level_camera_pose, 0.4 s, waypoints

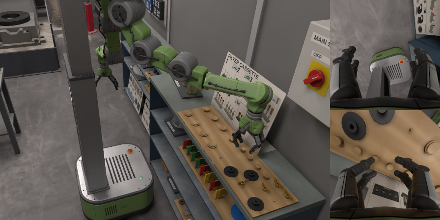R 361 794 909, 0 100 0, -78 0 62, 44, tips 19 -30 147, 18 30 147, -18 30 146, -18 -30 146. L -373 1015 1739, 0 100 0, 100 0 0, 126, tips 18 74 147, 18 -74 147, -18 -74 147, -18 74 147. Base. Camera 1622, 2 57 82, 100 -3 0
R590698477500600500422500562044t500500500i500500500m500500500r500500500 L407754685500600500600500500126t500500500i500500500m500500500r500500500 B500500500

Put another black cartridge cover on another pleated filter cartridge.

Ri500501500r500501500 B488442499
